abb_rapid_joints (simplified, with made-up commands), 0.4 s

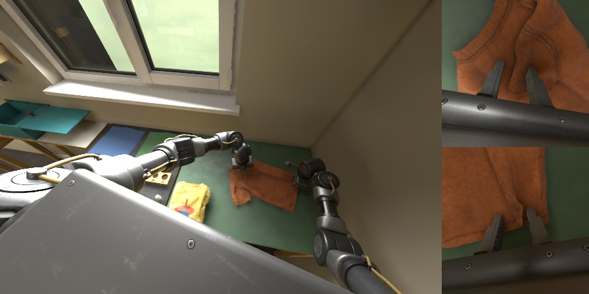R joints 25 4 -6 67 -31 -81 -53, 586 -223 22, 15 -1 -99, 99 -1 15, 36. L joints 47 9 -65 62 -63 -44 144, 546 62 27, 17 -11 -98, 42 -89 17, 36. Torso joints 900. Base. Head 22 53. Camera 119 28 787, 56 23 -80, 38 -93 0
T_ROB_R: MoveAbsJ [25.2,3.6,-6.5,66.5,-31.0,-81.3,-53.3], v10, fine, tool0;
T_ROB_R: g_MoveTo 35.7;
T_ROB_L: MoveAbsJ [47.0,8.7,-65.3,62.2,-63.4,-44.4,144.3], v10, fine, tool0;
T_ROB_L: g_MoveTo 36.0;
Set_torso [899.5];
Set_base [0.0,0.0,0.0];
Set_head [22.0,53.0];

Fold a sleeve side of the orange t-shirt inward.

T_ROB_R: MoveAbsJ [22.8,2.9,-4.4,71.4,-32.7,-84.4,-53.0], v50, fine, tool0;
T_ROB_R: g_MoveTo 36.2;
T_ROB_L: MoveAbsJ [47.1,11.1,-65.8,66.3,-65.8,-44.1,147.6], v50, fine, tool0;
Set_base [0.2,0.0,0.0];
Set_head [21.9,53.0];
